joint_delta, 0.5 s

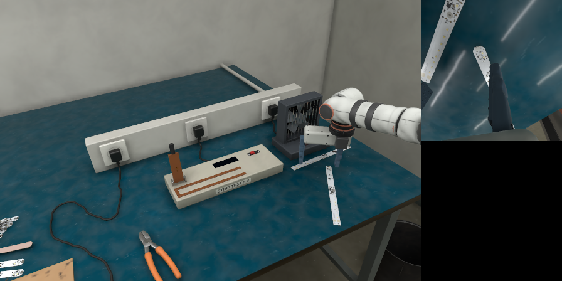R joints 0 68 62 71 -80 -132, 292 -601 39, 0 0 -100, -96 -27 0, 96. Torso joints 731. Camera 232 224 637, 44 -71 -55, -87 -48 -7

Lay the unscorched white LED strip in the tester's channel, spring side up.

R481519515523505510500 T485
